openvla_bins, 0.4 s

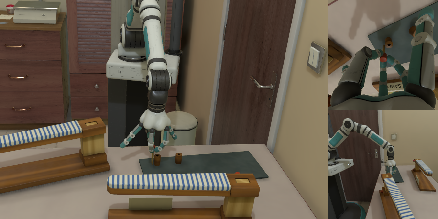R -40 133 1416, -9 90 43, 42 43 -80, 13, tips 0 -14 146, 102 -33 138, 9 12 146, -9 12 146, -102 -33 138. Base. Camera 1629, 6 -90 -44

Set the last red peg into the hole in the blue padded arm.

129 106 117 128 128 128 0 128 128 128 128 128 128 128 128 128 128 128 128 127 128 128 128 128 128
